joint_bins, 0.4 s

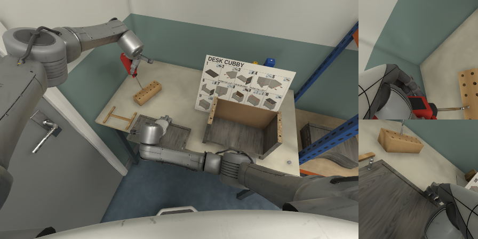R joints 29 2 -67 74 -9 -85 95, 552 55 806, -3 1 -100, 93 -37 -3, 104, tips 6 -37 116, 25 138 117, 7 137 118, -11 136 115. L joints 81 26 -95 39 -114 47 -148, 847 169 1002, 3 36 -93, -99 14 2, 36, tips 14 -24 134, 24 -76 136, 7 -75 135, -10 -73 132. Torso joints 888. Base. Head -5 56. Camera 128 -5 1574, 55 -5 -83, -9 -100 0

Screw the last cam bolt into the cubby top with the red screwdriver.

128 128 128 128 128 128 128 255 128 128 128 128 128 128 128 128 128 128 128 128 133 113 120 119 119 140 134 50 129 128 128 128 128 128 129 127 129 128 128 128 128 128 128 128 128 128
